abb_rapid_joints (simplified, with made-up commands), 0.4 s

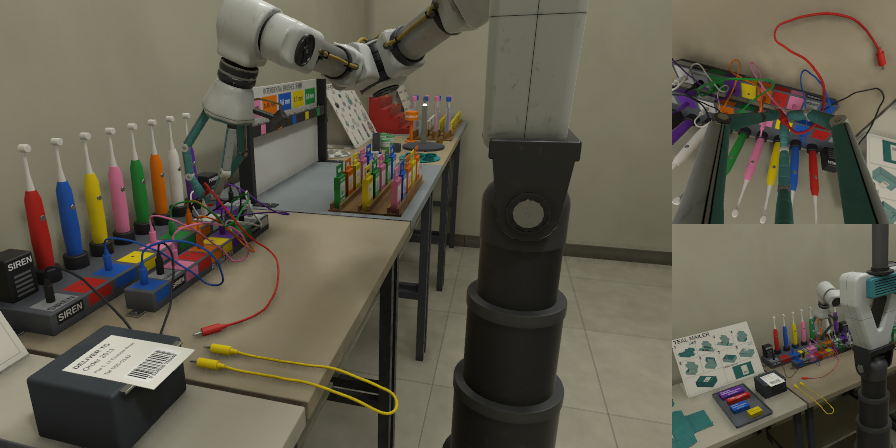R joints 57 43 -75 133 45 -100 8, 509 -125 163, 36 -6 -93, 29 96 5, 9, tips 0 -13 198, 8 5 198, -8 5 198. Torso joints 433. Base. Camera 45 644 391, 28 -91 -31, -96 -29 -1
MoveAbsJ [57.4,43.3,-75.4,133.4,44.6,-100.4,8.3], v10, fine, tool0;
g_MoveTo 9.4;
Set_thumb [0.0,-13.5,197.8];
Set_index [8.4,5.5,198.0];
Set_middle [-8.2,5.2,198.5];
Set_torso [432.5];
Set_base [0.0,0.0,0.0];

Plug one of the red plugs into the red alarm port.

MoveAbsJ [56.7,39.4,-70.2,125.7,50.1,-104.1,21.7], v80, fine, tool0;
g_MoveTo 0.0;
Set_thumb [0.0,-4.7,195.4];
Set_index [-2.5,-1.2,193.8];
Set_middle [3.0,-1.8,194.1];
Set_base [0.0,0.1,0.0];
